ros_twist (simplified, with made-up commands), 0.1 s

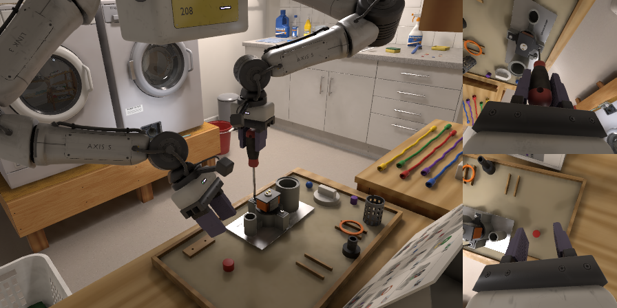R 348 -225 163, 55 25 -80, 42 -91 0, 46. L 245 -17 232, 0 0 -100, -97 -23 0, 32. Base. Camera 761 -579 570, -65 62 -43, 70 71 -4

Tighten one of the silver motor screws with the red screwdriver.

right_twist: {linear: {x: 0.000, y: 0.000, z: 0.000}, angular: {x: 0.00, y: 0.00, z: 0.00}}
right_gripper: {position: 0.046}
left_twist: {linear: {x: 0.003, y: -0.003, z: 0.020}, angular: {x: -0.01, y: -0.01, z: 0.94}}
left_gripper: {position: 0.000}
cmd_vel: {linear: {x: 0.000, y: 0.000}, angular: {z: 0.00}}
